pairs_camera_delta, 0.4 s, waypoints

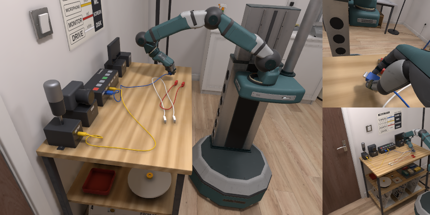R 54 -202 1171, 28 55 79, 74 41 -54, 6, tips 15 33 124, 15 65 126, 7 44 66. Base. Camera 525, 5 -83 -55

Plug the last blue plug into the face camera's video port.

position x=+0 y=-2 z=-1 rotation rx=+0.1 ry=+0.0 rz=-0.1 grip=-6 thumb thumb_x=+1 thumb_y=+8 thumb_z=-2 index index_x=+1 index_y=-8 index_z=-2 middle middle_x=+0 middle_y=+0 middle_z=-1 | base forward=+0 left=+0 turn_left=+0.0
